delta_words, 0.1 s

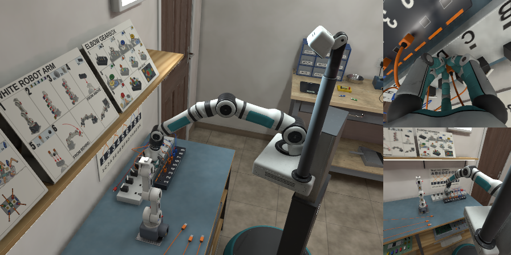R -177 1221 1501, -18 98 5, -95 -18 26, 16, tips 0 -13 145, 12 -4 144, 13 11 146, -14 12 146, -12 -4 144. Base. Camera 1289, 3 53 85, 100 -5 0

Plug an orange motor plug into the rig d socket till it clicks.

R right 1 down 3 tipnear 1 ccw 1 tipright 4 close 16t500501499i498501499m492496496r508497496l502501499
